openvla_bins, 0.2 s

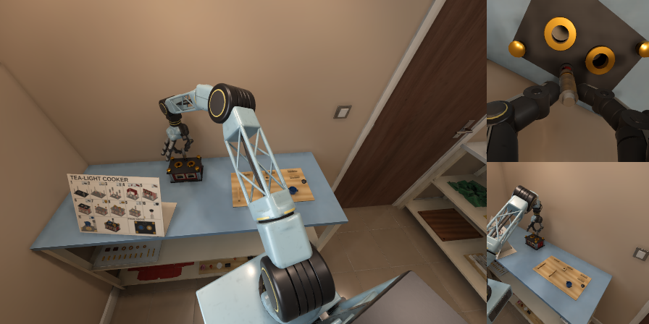R -359 -73 1083, -2 73 69, -82 38 -42, 15, tips 0 -20 175, 30 99 175, 0 18 178, -30 106 172. Base. Camera 1759, 0 -71 -70

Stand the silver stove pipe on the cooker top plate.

128 129 129 128 128 128 1 128 128 128 128 128 128 128 128 128 128 128 128 128 128 128
